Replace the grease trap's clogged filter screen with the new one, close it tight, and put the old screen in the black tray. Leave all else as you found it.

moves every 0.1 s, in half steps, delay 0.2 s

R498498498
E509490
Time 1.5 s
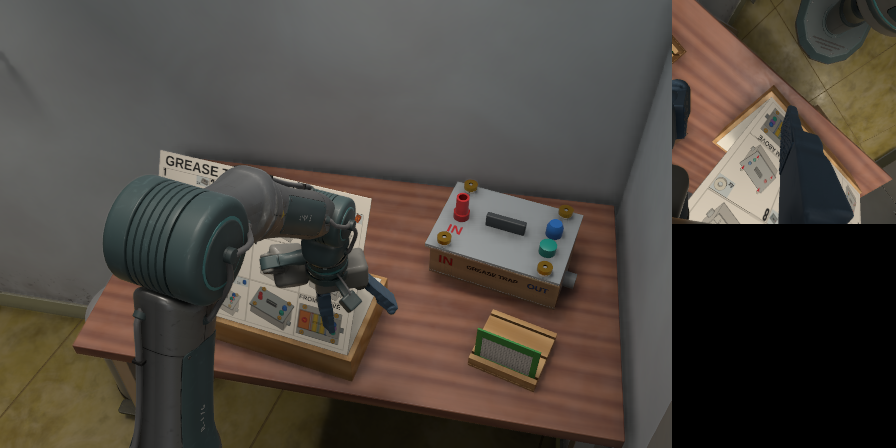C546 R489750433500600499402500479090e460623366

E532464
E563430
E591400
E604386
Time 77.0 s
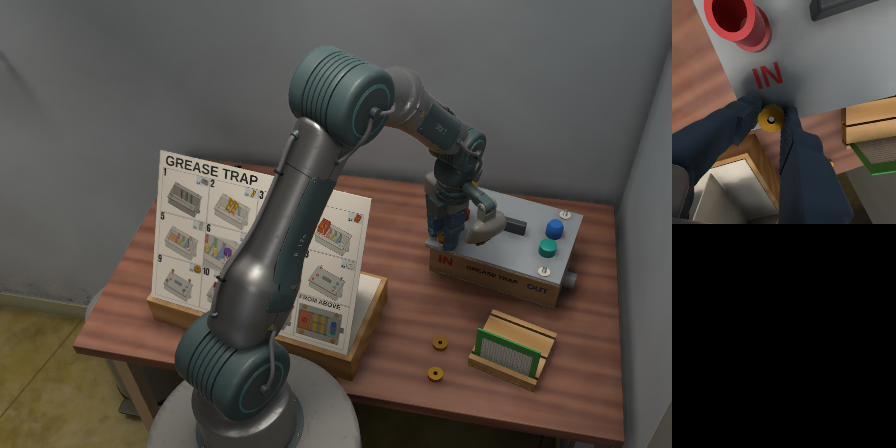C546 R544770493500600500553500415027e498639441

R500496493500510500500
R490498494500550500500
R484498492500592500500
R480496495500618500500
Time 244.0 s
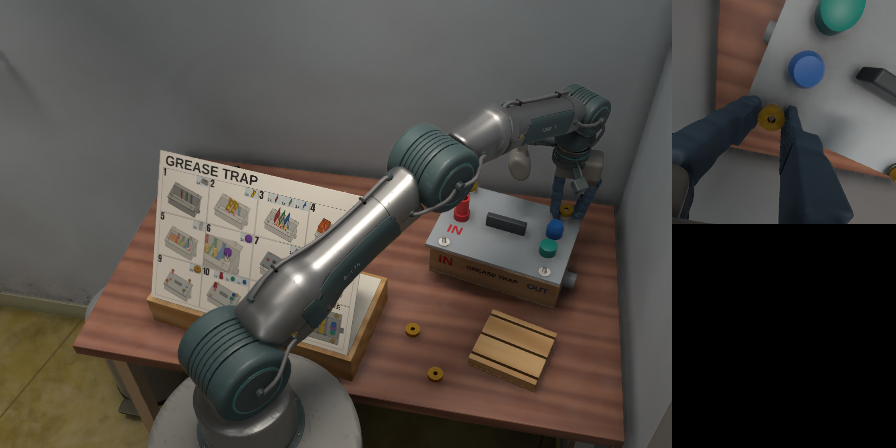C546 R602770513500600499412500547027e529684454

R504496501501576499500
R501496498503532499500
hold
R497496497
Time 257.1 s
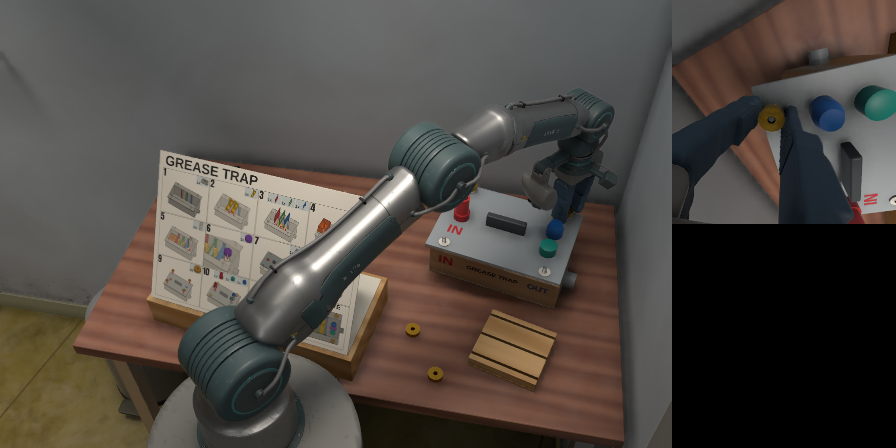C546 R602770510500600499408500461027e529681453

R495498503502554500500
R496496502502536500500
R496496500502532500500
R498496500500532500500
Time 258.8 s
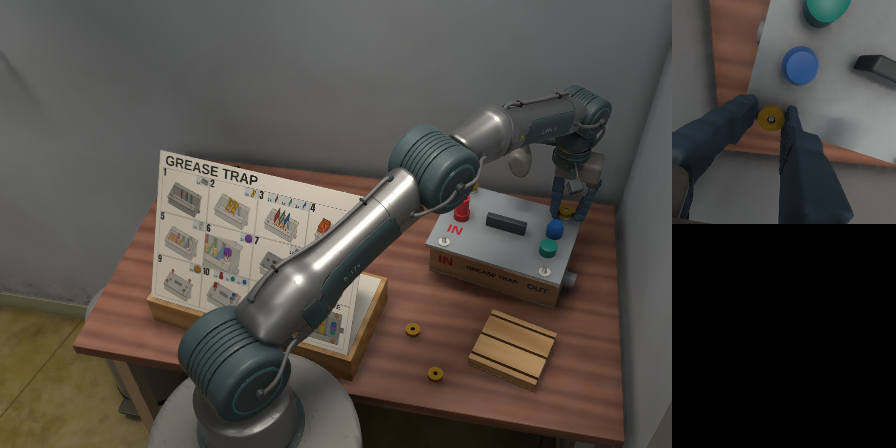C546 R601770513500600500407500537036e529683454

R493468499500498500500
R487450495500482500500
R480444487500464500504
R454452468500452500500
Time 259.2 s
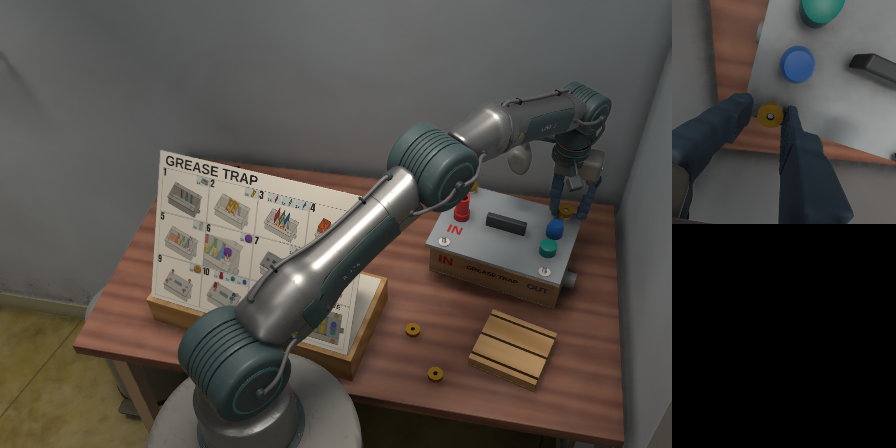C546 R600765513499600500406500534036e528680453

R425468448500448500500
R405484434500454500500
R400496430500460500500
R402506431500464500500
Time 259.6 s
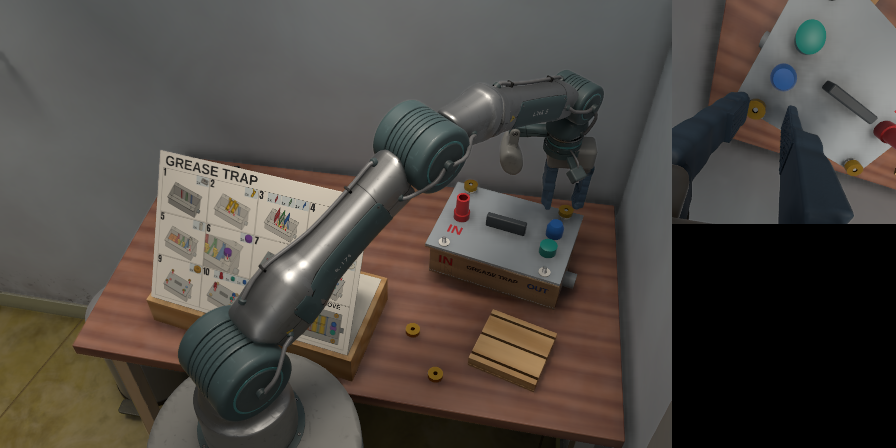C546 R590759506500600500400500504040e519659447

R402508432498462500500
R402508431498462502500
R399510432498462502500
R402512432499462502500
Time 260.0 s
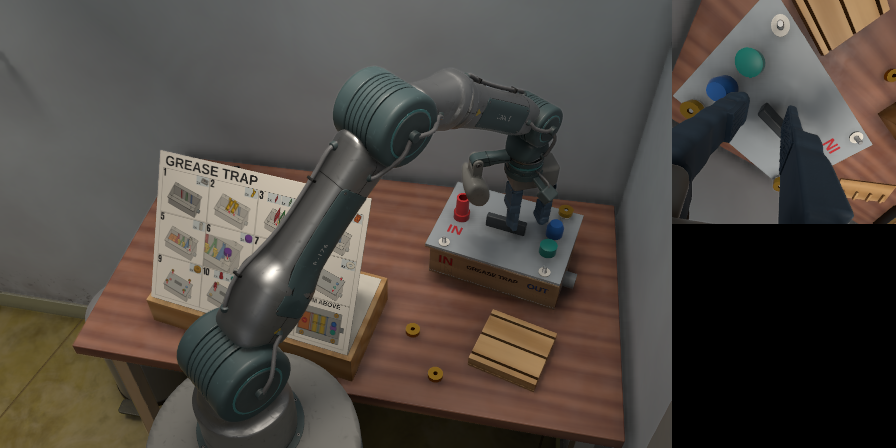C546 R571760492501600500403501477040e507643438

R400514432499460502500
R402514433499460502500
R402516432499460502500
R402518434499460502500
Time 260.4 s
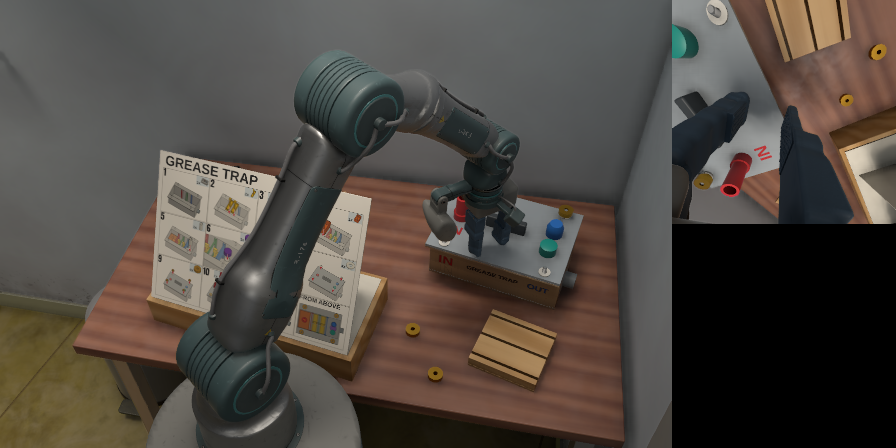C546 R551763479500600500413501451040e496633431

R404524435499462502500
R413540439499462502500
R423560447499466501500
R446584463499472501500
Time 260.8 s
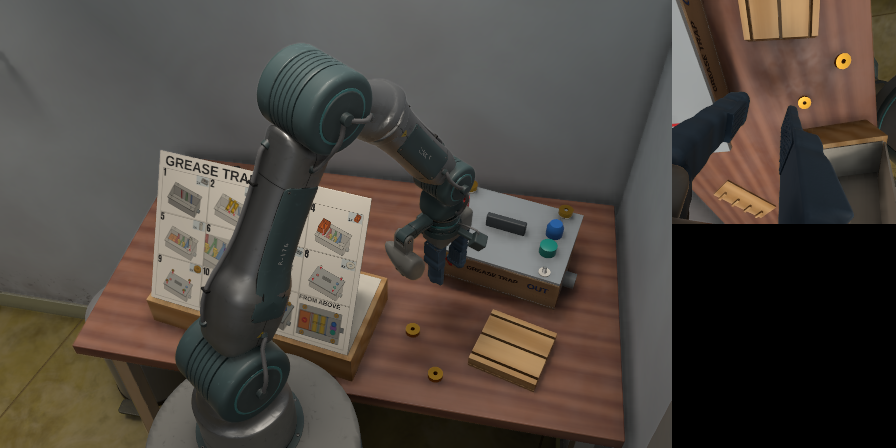C546 R532767466500600500429500429040e488627425

R468594477500480500500
R483582488500488500500
R493558493500494500500
R495528496
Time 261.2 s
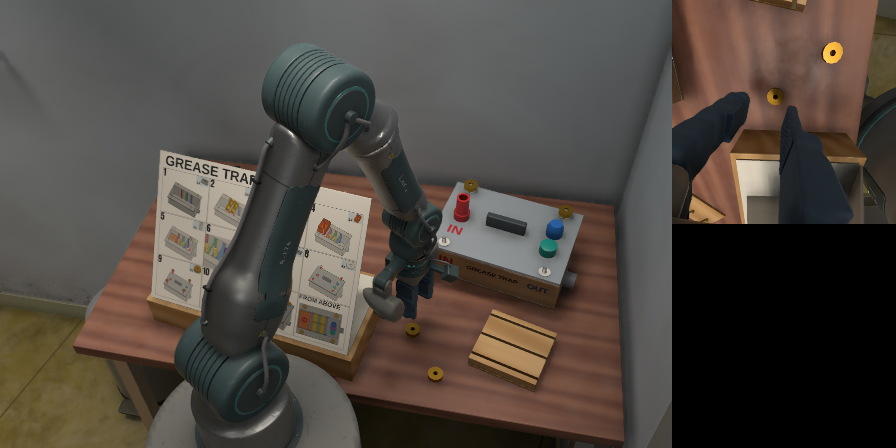C546 R522786459500600500444500417040e495634433

R498508497
hold
hold
hold
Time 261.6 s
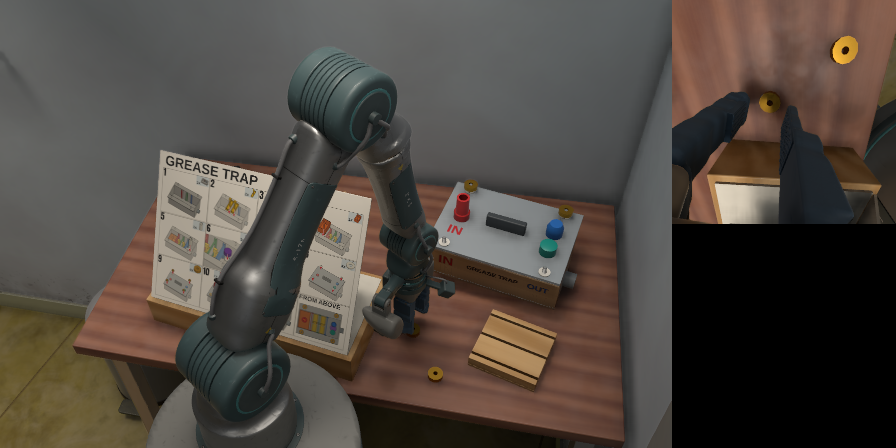C546 R521790459500600500445500416040e498636436

hold
R499498498
R500498500
hold
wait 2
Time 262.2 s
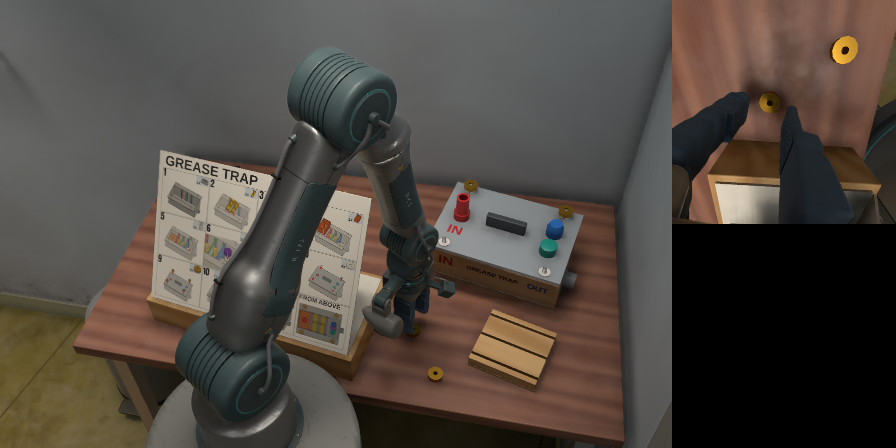C546 R521790459500600500445500416040e498636436

R502520499
R503540498500502500500
R503548498
R502540499502500499495
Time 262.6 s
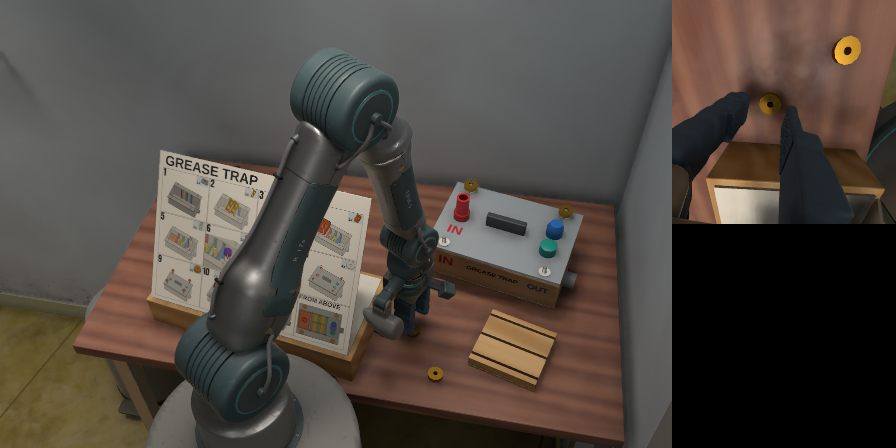C546 R522794459500600500445499417040e501639438

R501524502502500499500
R501510502
hold
R499498498
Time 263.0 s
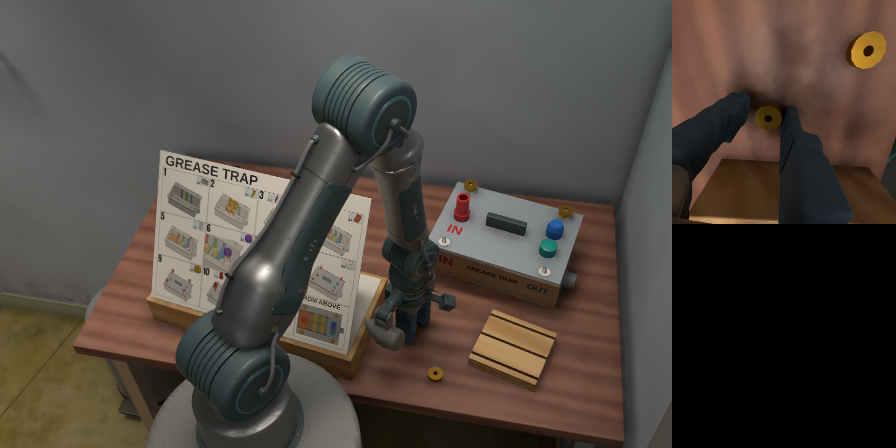C546 R523800460500600500444500417035e505644442

R499498498500500500486
hold
hold
hold
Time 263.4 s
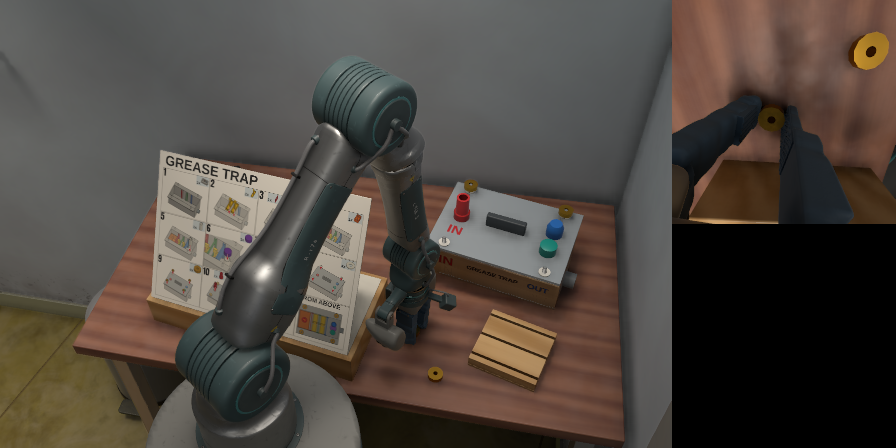C546 R523800460500600500444500417027e505644442

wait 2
R499478498500494500500
R500458500500486500500
R505434508500470500500
R512424519500454500500
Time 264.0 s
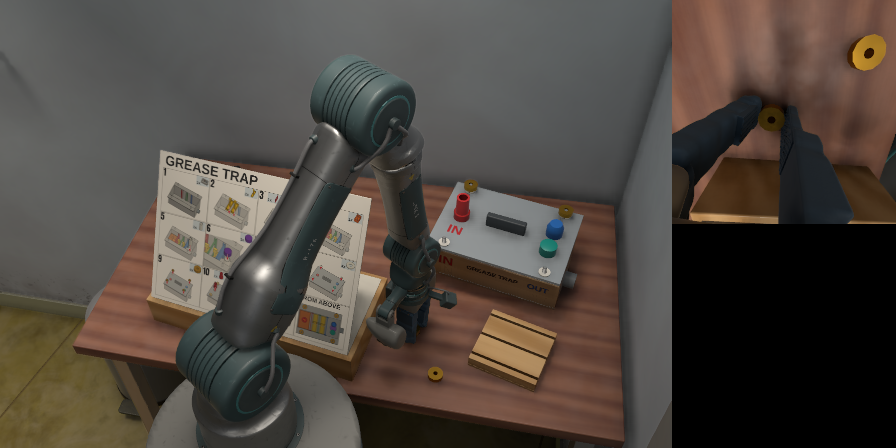C546 R523797460500600500448500415027e502641440

R524420541500446500500
R533424558500448500500
R540426567500450500500
R541426569502450500500
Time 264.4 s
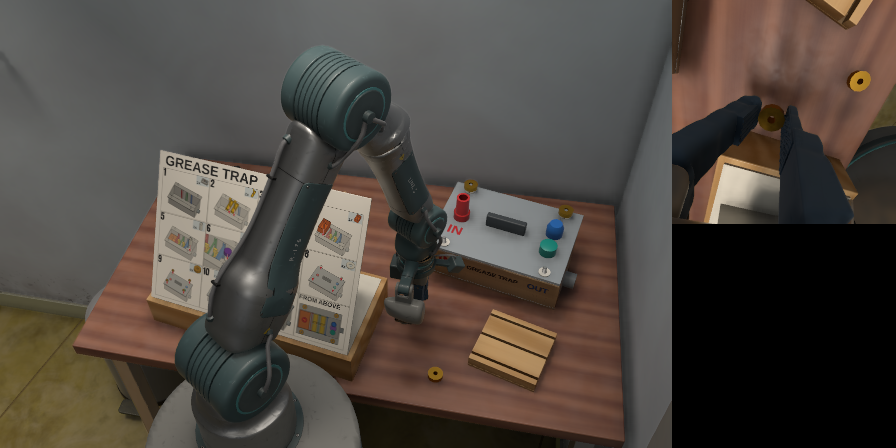C546 R528780469500600499484499401027e495634435

R540428568502450500500
R538430569502450500500
R536434566500450498500
R534444558500448498500
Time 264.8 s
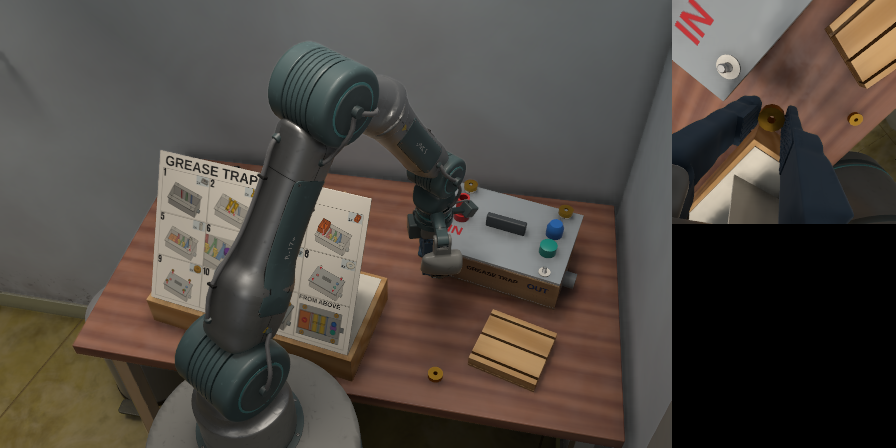C546 R536768482500600500515500401027e492633435

R524466539500448500500
R512490519502454501500
R503500503503472499500
hold
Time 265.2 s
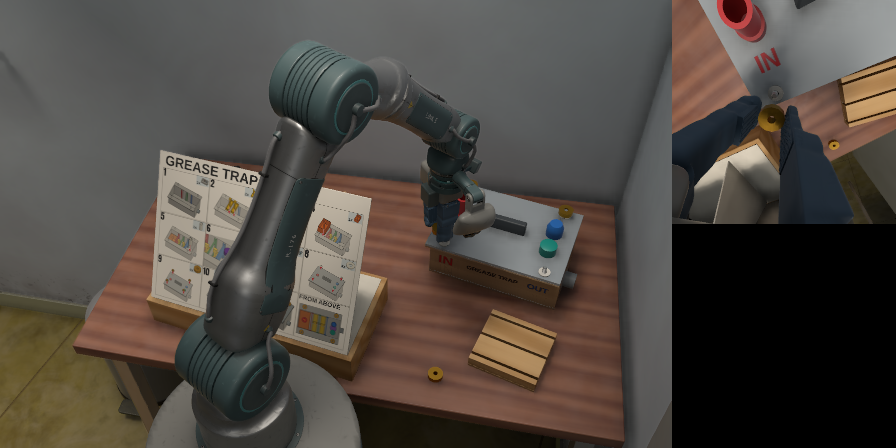C546 R541761491500600499549499413027e493634437

hold
R497498498500500500500
hold
R503502502
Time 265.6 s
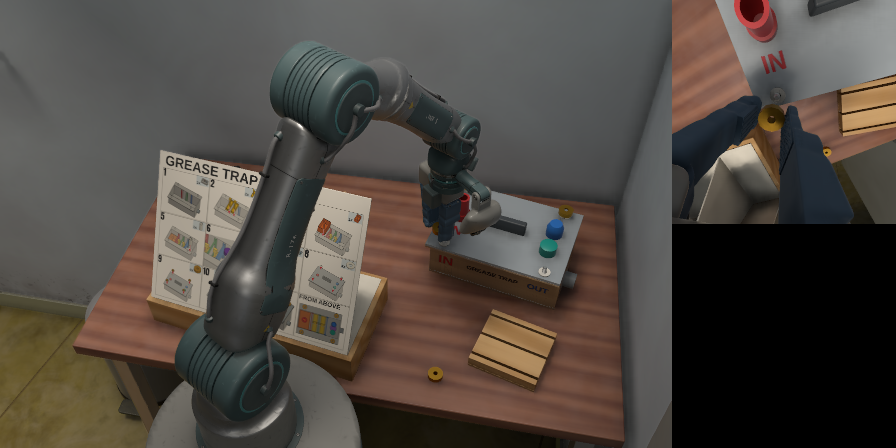C546 R541761491500600500553500415027e492634437

R513510506
R516516508
R511520505500500500500
R504516500
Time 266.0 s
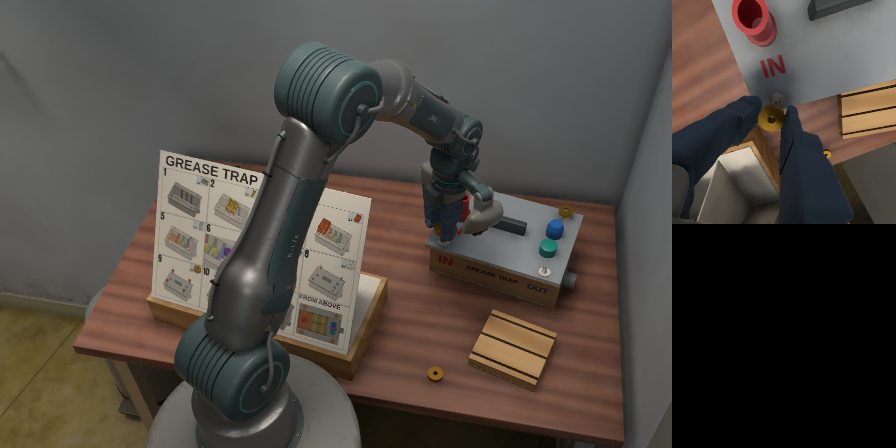C546 R544764493500600500553500415027e495636439

hold
hold
hold
hold
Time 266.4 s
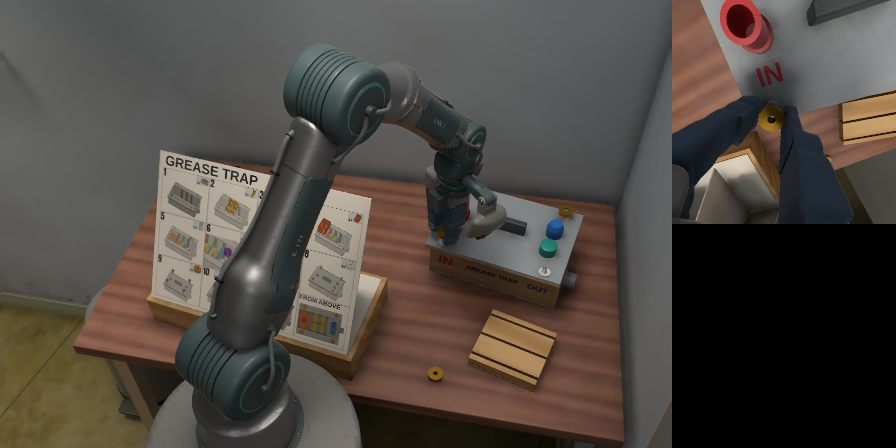C546 R544766493500600500553500415027e496637440

R498498499
hold
R498500499
R498502496
R498506496
R499506497
R498506499
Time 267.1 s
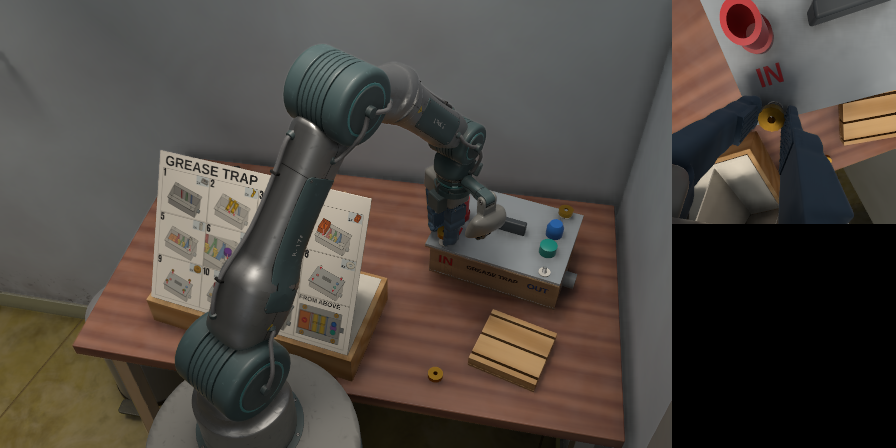C546 R544767493500600500553500415027e496638440

R498506499
R497506498
hold
R498500499
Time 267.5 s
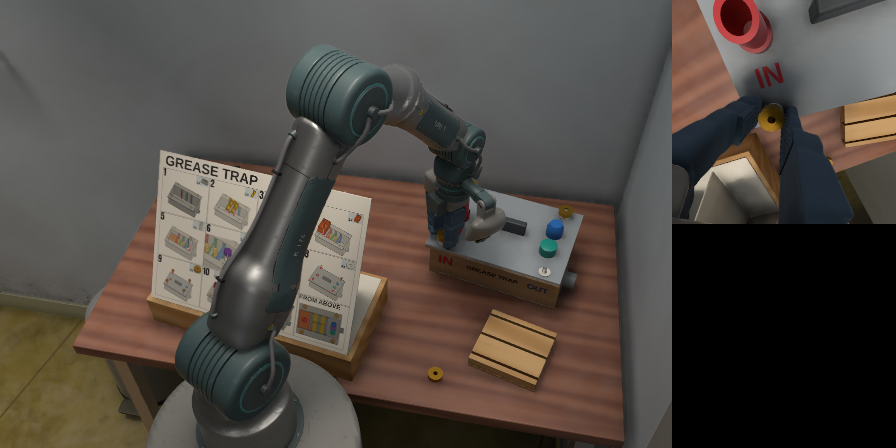C546 R544768493500600500553500415027e497639441

hold
hold
R493500496502548501500
R487500494502598501500
R484500497502626501500
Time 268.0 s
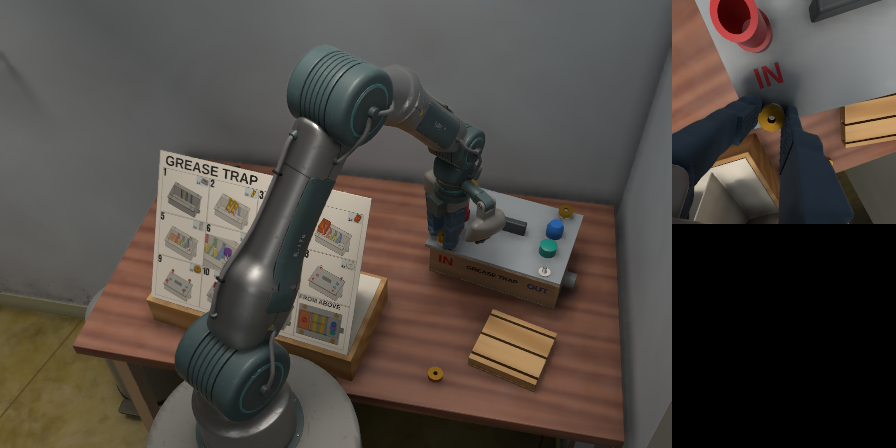C546 R544769493500600500544500410027e497638441

R484500500500626500500
R484500502500626502500
R485500505502626502500
R486500508503626501500
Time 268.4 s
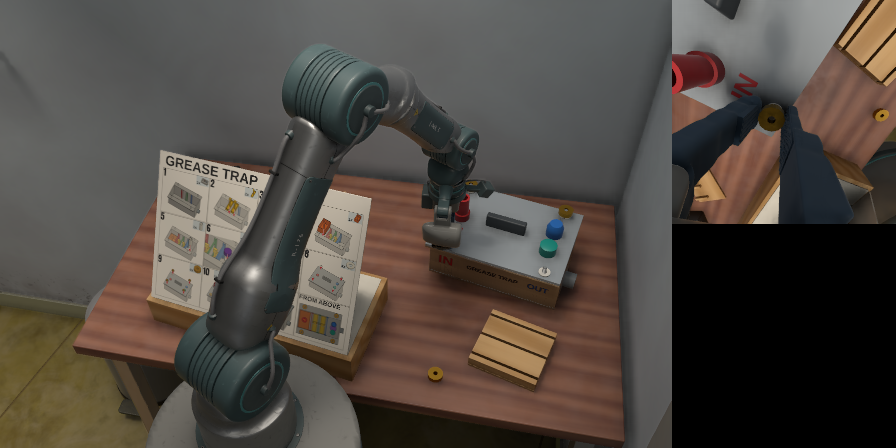C546 R540769493500600499450499414027e495638441

R488500511501626502500
R491500513502628501500
R494500515502628501500
R498500514502626501500
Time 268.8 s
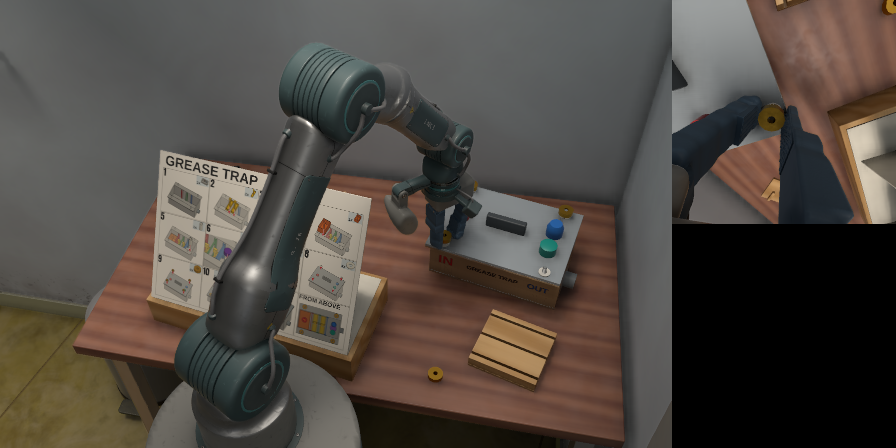C546 R539769495500600499404500473027e495638442

R501500514502626500500
R504500513502626500500
R507500512502626499500
R510500510502626499500
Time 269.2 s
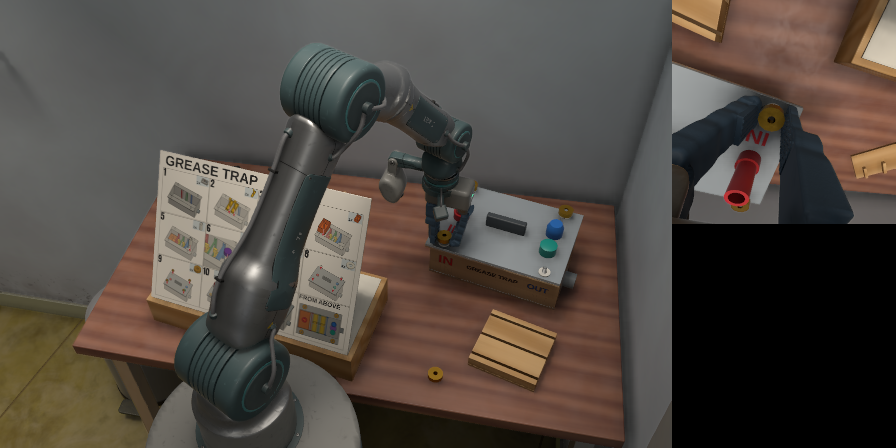C546 R539769498500600499418500557027e495639444

R512500508501628499500
R512500503501628498500
R515500500502626499500
R512500497502626500500
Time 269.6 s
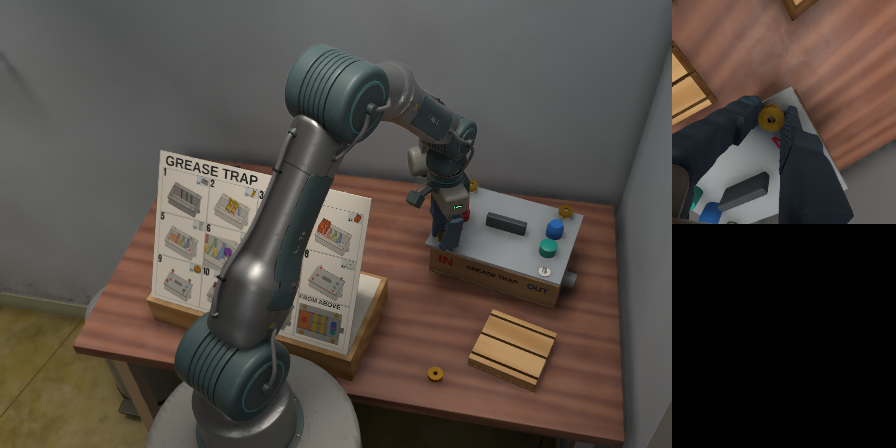C546 R542769499499600499492501600027e496640445

R513500494500626500500
R511500489500628500500
R508500487499628498500
R505500486499628499500
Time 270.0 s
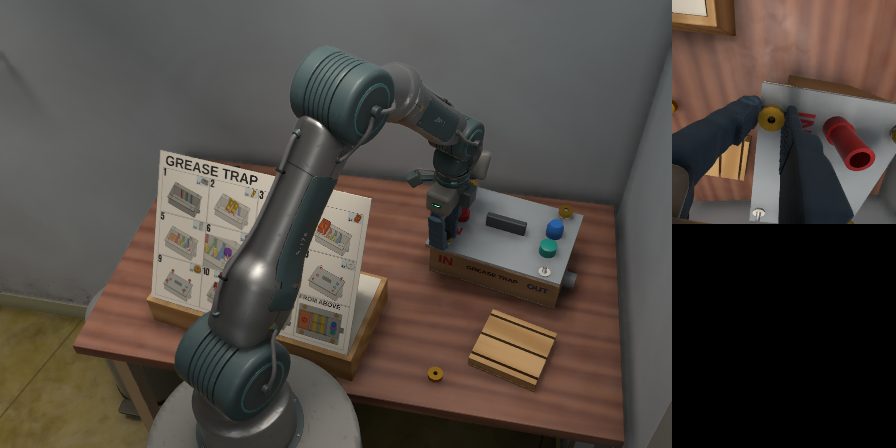C546 R545769498499600500579501561027e498641444

R502500485500626500500
R499500483500626500500
R498500484500620500500
R497500490500580500500
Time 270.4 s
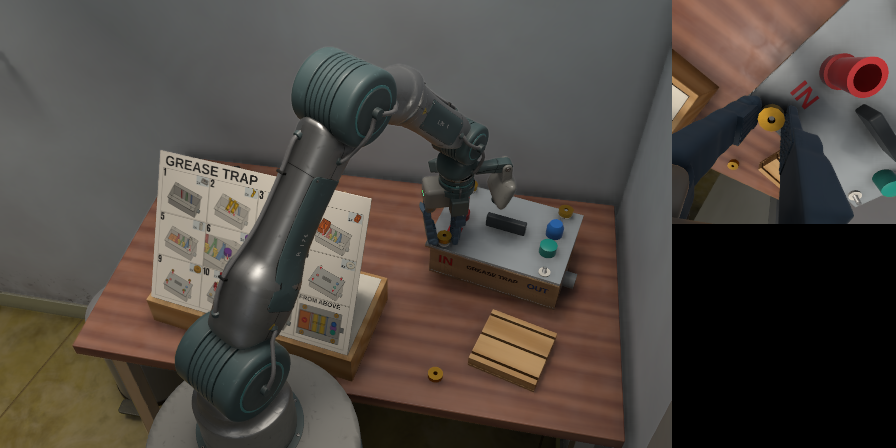C546 R545769495500600500598500479027e498640443

hold
hold
R499500498
hold
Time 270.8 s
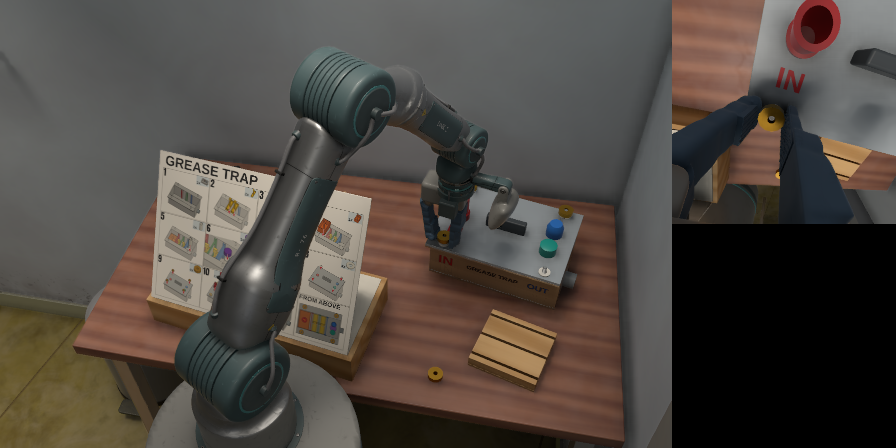C546 R545769494500600500590500456027e498640442

R501500497500502500510
R502500495500502500508
R504500494
R502498495
R500496500500474500500
R501496506500428500500
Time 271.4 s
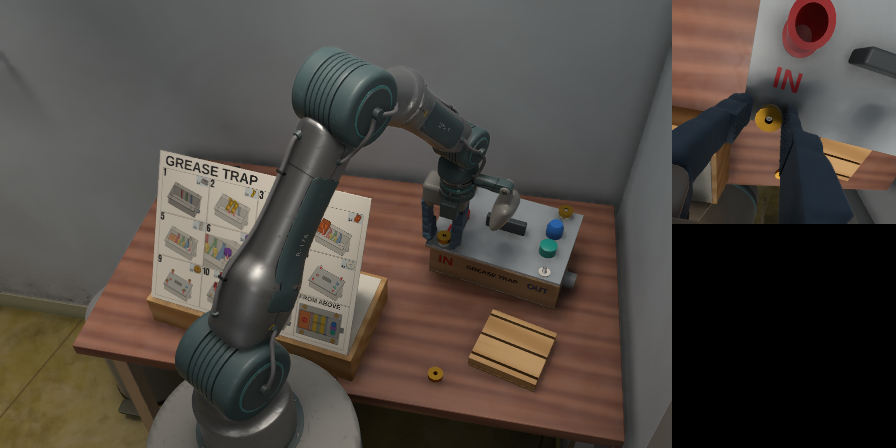C546 R546769494500600500590500456035e498640442

R501496513500392500500
R498496517500380498500
R493496516500378498500
R489498514500378500500
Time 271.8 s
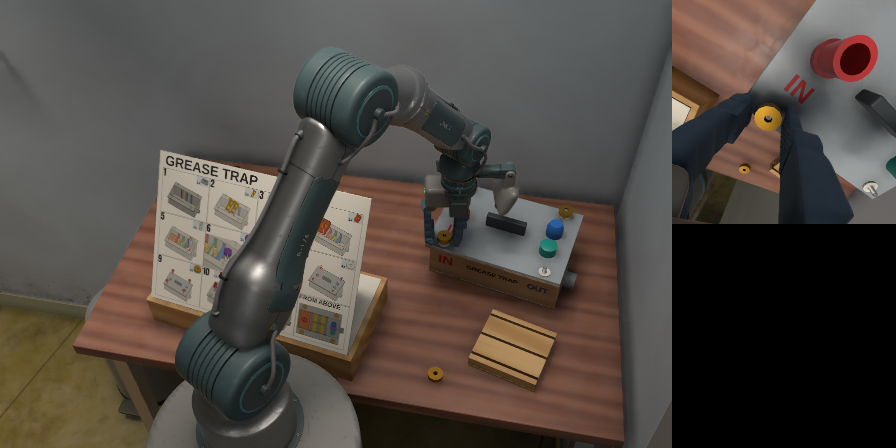C546 R546769497500600499598500517035e499641443

R489498511502378501500
R486498510502378501500
R483496505500376500500
R480496502500376500500
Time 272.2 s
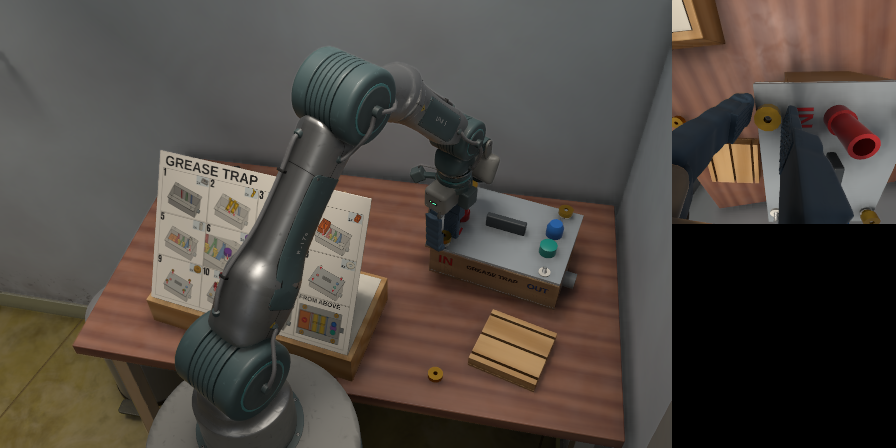C546 R544769500500600500542500591035e498641445

R480498498500378500500
R479498494502378500500
R481498490500378500500
R483496488500378500500
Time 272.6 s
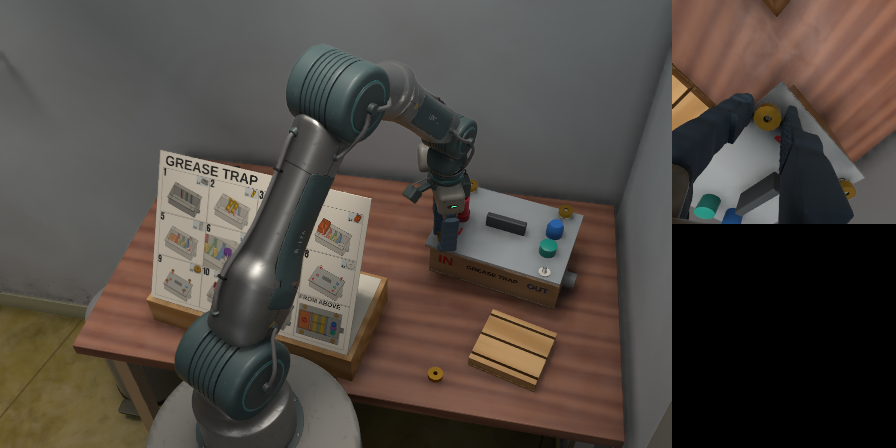C546 R540769500500600500458500591035e496640445

R488496486500378500500
R489498482500378500500
R494498480500378500500
R496498480500378500500
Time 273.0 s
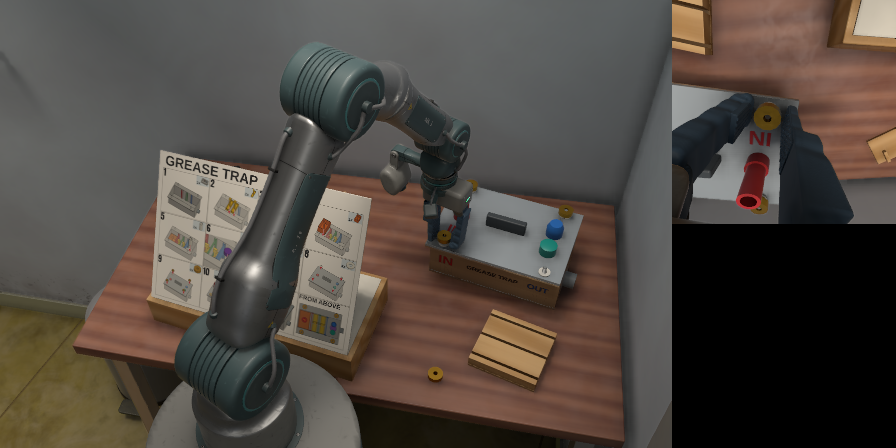C546 R538769497500600500407500538035e494638443

R500496480500378500500
R505496480500378500500
R507498481500378500500
R510498485498378499500
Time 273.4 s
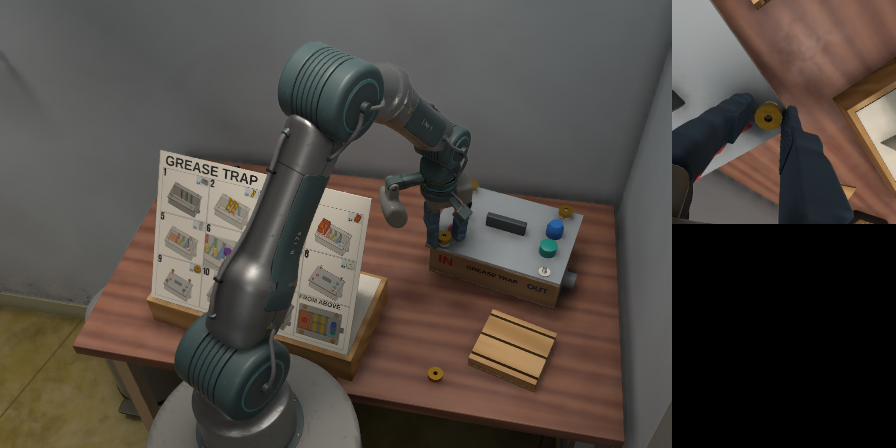C546 R538769494500600500411500455035e494637441

R510498490498402499488
R506496498500448500500
R503498501
hold
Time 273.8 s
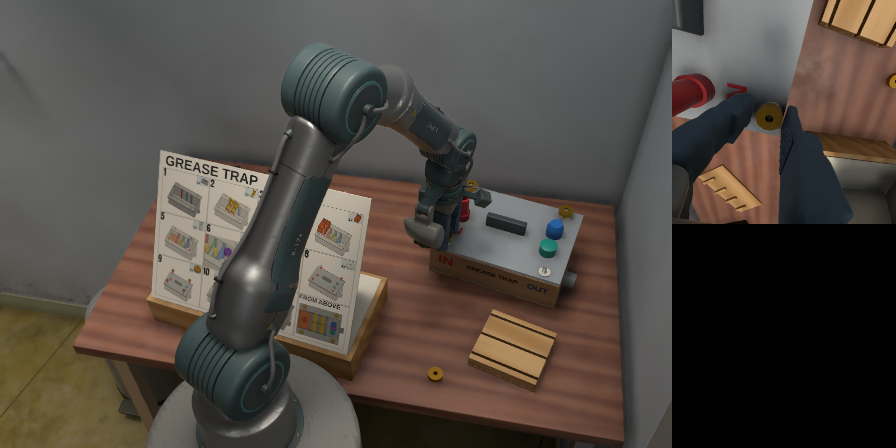C546 R540769492499600500457499410035e495638441

R497498499499526498500
R493498503499572498500
R490498508502608499500
R490498510503622500500
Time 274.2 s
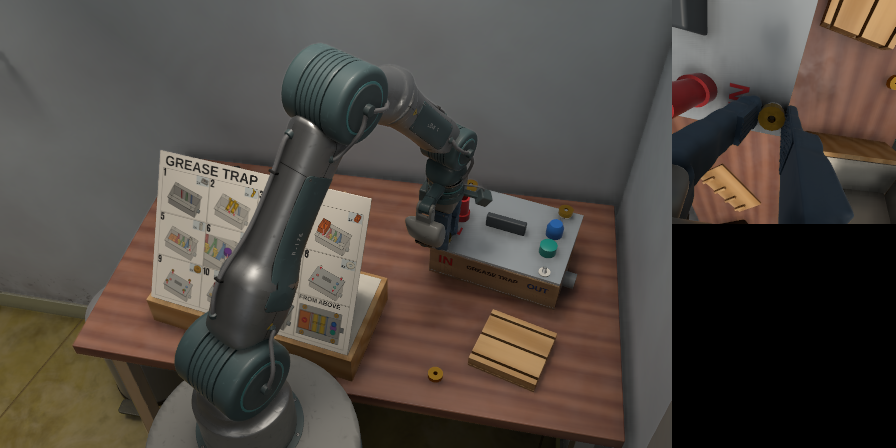C546 R539769493500600499431499427027e495638441

R492498512502622501500
R496498512502622501500
R499498512502622501500
R501498512502622500500
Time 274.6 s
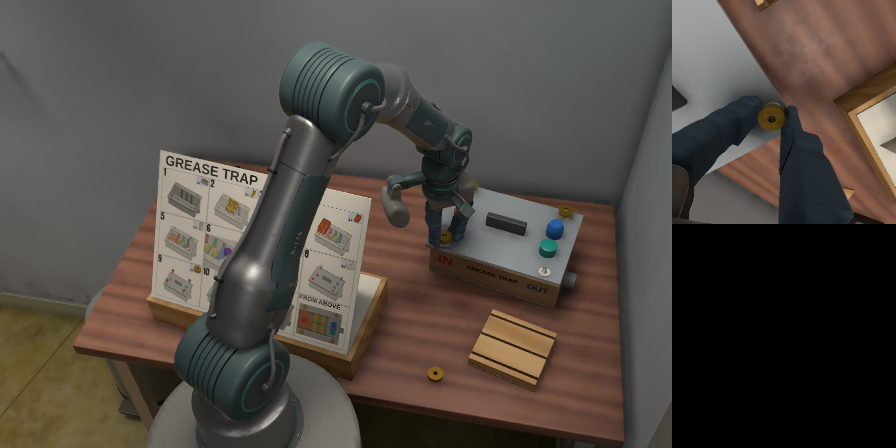C546 R539769496500600499400500493027e495638443

R504498512502622500500
R505498509502622499500
R509498506502624499500
R510498504500624500500
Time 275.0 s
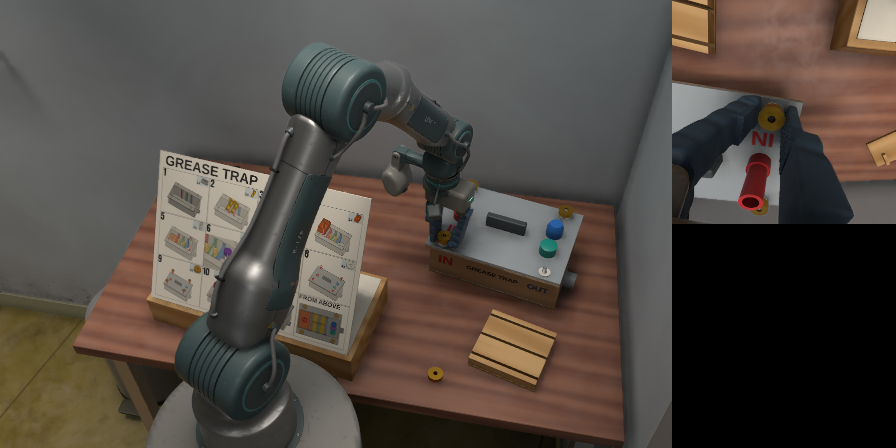C546 R540769498500600499430500571027e495639444

R511498502500622500500
R511498500500622500500
R511498495500622498500
R511498493500622498500
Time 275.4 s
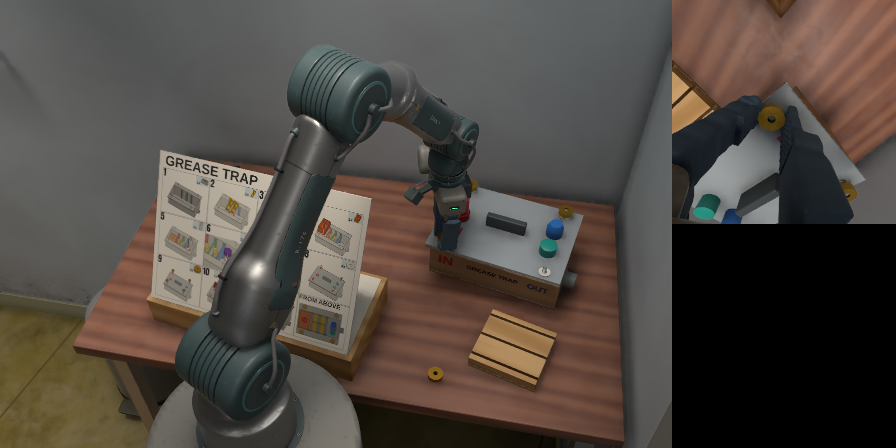C546 R542769499499600499508501600027e497641445

R510498491500622500500
R508498489500624500500
R505498488500624500500
R502498487500622500500
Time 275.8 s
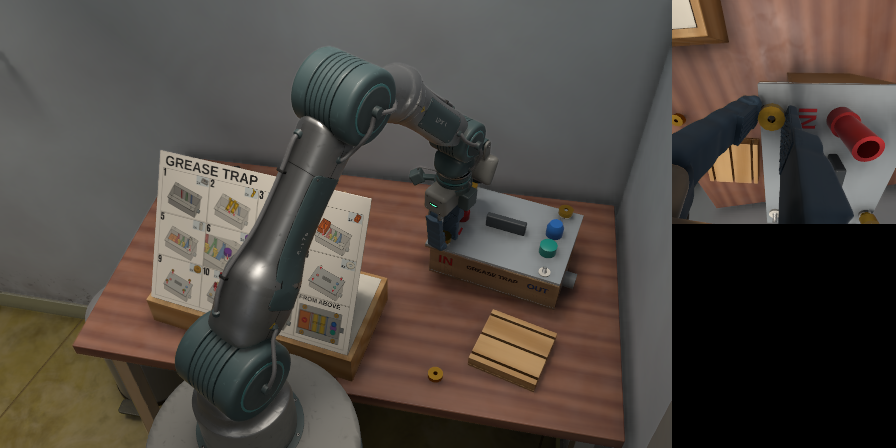C546 R545769498499600500581501559027e498641444

R500498485500622500500
R497498485500622500500
R496498488500598500500
R497498495500552500500
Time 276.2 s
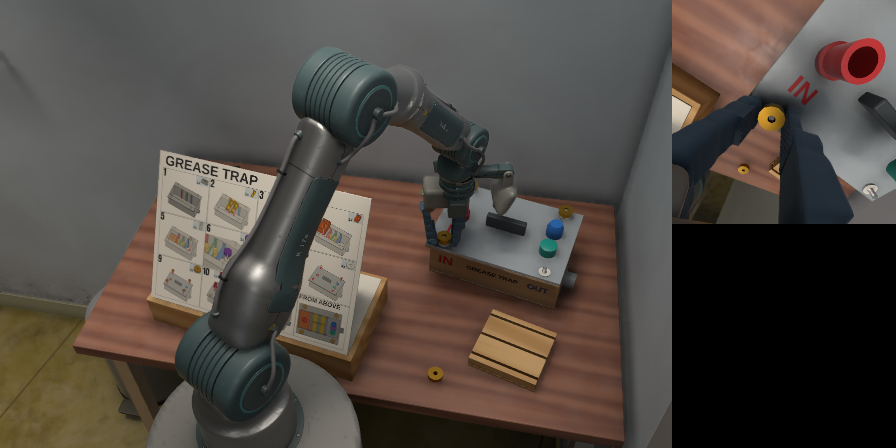C546 R545769495500600500597500477027e498640442

hold
hold
hold
R501498497500500500510
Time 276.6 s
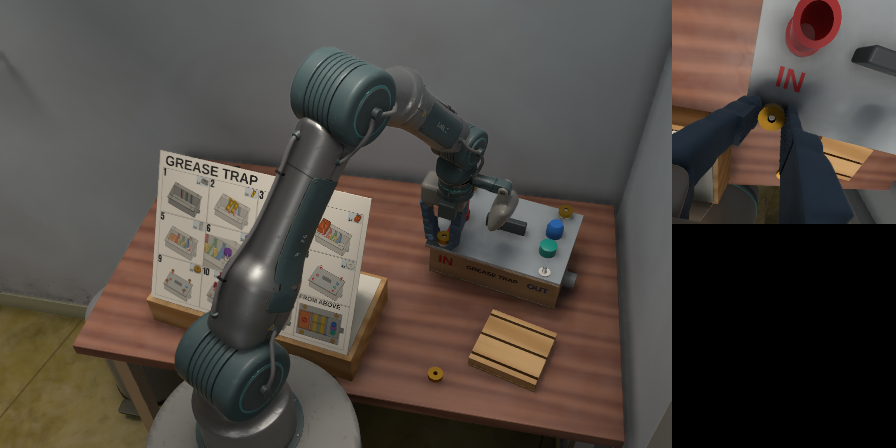C546 R545769494500600500590500456027e498640442

R504496496500500500508
hold
R503498496500490500500
R500498504500450500500
R501496511499408498500
R500496517499384498500
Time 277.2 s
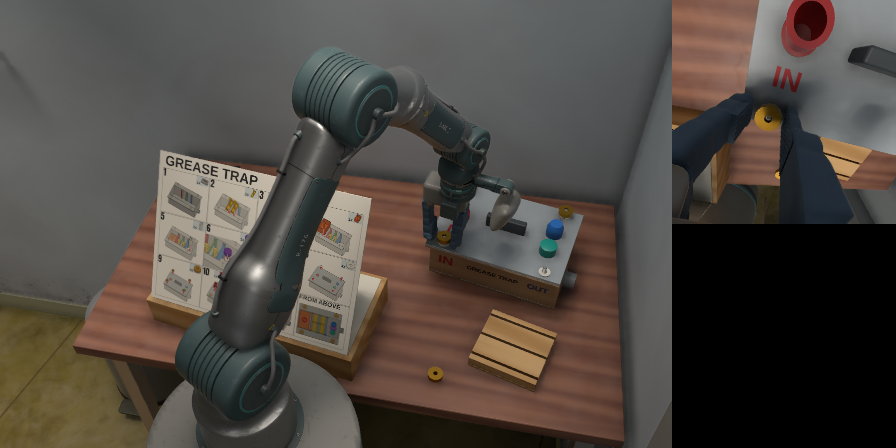C546 R546769494499600500594500467035e499640442

R496496517500378500500
R491498513502378500500
R488498511502378501500
R485496510500378500500
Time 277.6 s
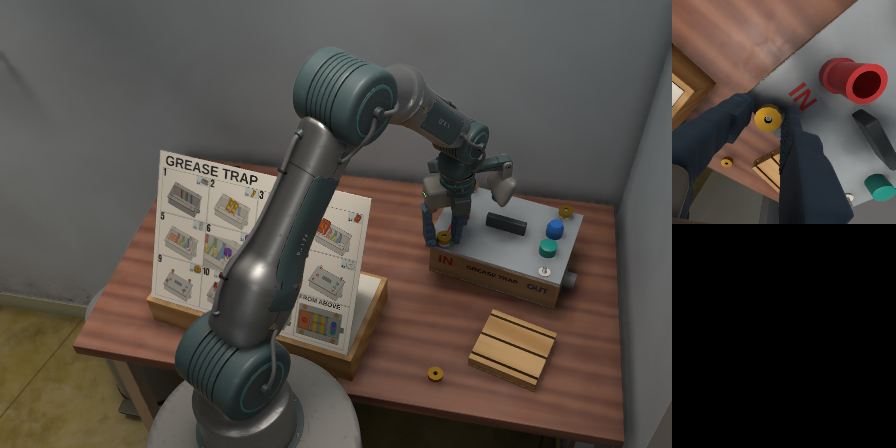C546 R546769498500600499588500548035e498641444

R485496508500378500500
R484498505500378500500
R480498500502378499500
R479498497502378500500
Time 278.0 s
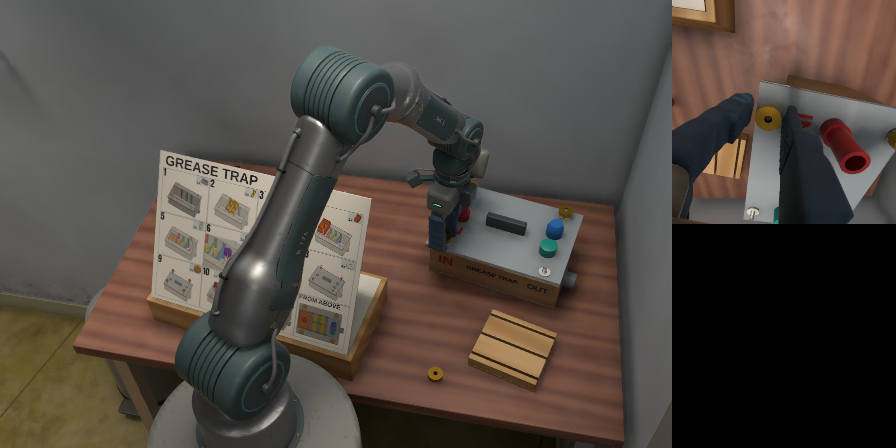C546 R543769500500600499522501598035e497641445

R480496492500378500500
R484496488500378500500
R486496487500378500500
R487498483500378500500
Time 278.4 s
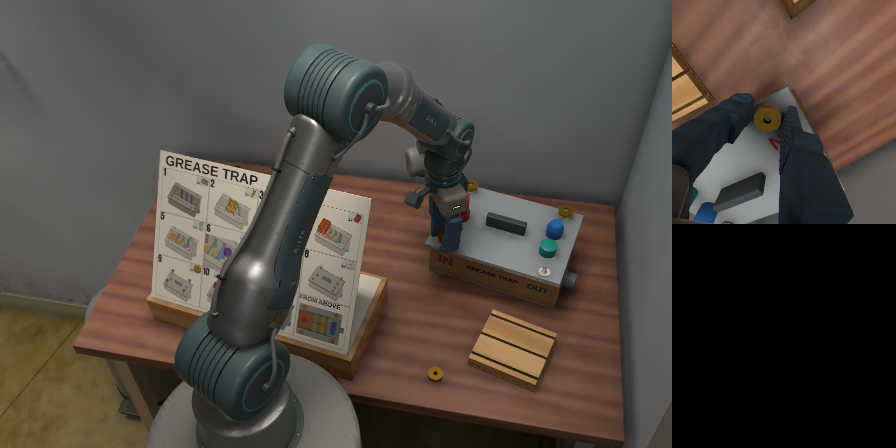C546 R540769499500600500449500586035e495639444

R490498482500378500500
R494498481500378500500
R498496480500378500500
R504496480500378498500
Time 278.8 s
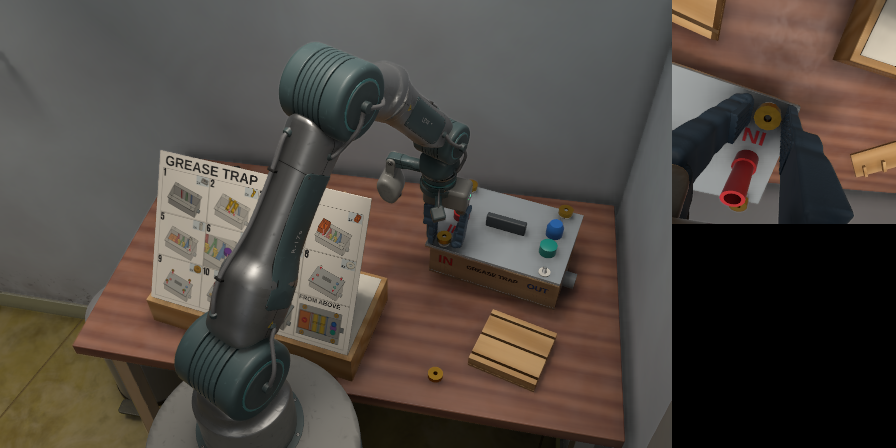C546 R537769497500600500402500518035e494638443

R507498481498378498500
R509498482498378499500
R509498486500386500488
R508498494500426500500
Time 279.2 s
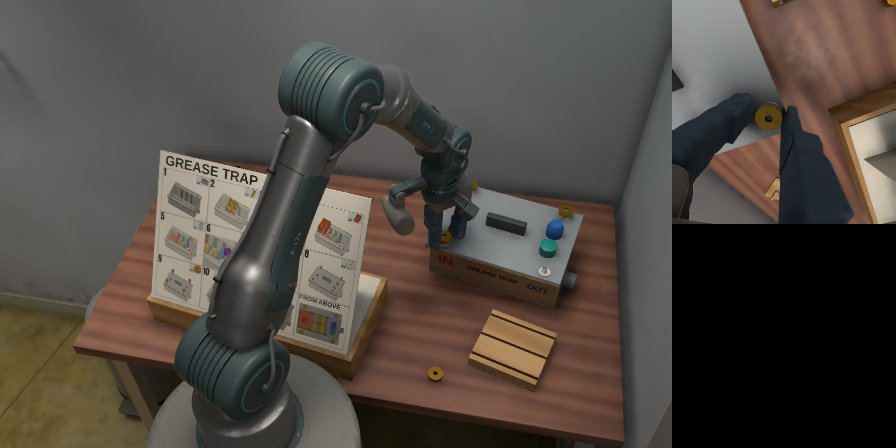C546 R539769493500600500429500429035e495637441

R504498499500468500500
R501496502
R497496499500508500500
R494496501500548500500
